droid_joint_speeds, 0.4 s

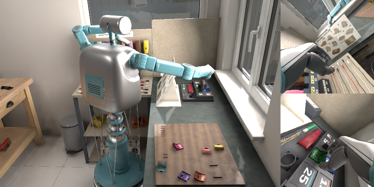R joints 70 51 -73 49 110 -46 -49, 608 -428 75, 3 3 -100, 86 51 5, 27, tips 15 18 124, 15 76 125, 6 45 63. L joints 141 63 -112 132 109 -55 13, 372 160 353, 0 0 -100, -58 82 0, 30, tips 15 -24 125, 21 -69 125, 4 -69 125. Torso joints 325. Base. Camera -1046 -1088 878, 71 56 -44, 60 -80 -5

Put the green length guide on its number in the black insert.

[0.00, 0.00, 0.00, 0.00, 0.00, 0.00, 0.00, 0.74, -0.004, -0.021, 0.002, -0.002, 0.018, 0.003, 0.000, 0.000, 0.000, 0.00, 0.00, 0.00, 0.00, 0.00, 0.00, 0.00, 0.69, 0.000, 0.000, 0.000, 0.000, 0.000, 0.000, 0.000, 0.000, 0.000, 0.000, 0.000, 0.000, 0.000]
